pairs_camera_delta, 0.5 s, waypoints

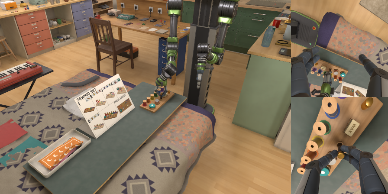R 125 -21 1741, 1 83 56, 100 -2 0, 7, tips 0 -12 145, 12 11 146, -12 12 146. L 381 -105 1540, 0 83 56, -25 54 -80, 100, tips 0 59 146, 12 -58 146, -12 -58 146. Base. Camera 1042, -1 -83 -56

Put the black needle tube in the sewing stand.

R: position x=-2 y=+3 z=+8 rotation rx=-0.5 ry=+0.9 rz=-1.2 grip=-3 thumb thumb_x=+0 thumb_y=+1 thumb_z=-1 index index_x=+0 index_y=-2 index_z=+0 middle middle_x=+0 middle_y=-3 middle_z=-1 | L: grip=+1 thumb thumb_x=+0 thumb_y=+0 thumb_z=+0 index index_x=+0 index_y=+0 index_z=+1 middle middle_x=+0 middle_y=+0 middle_z=+1 | base forward=+0 left=+0 turn_left=+0.0
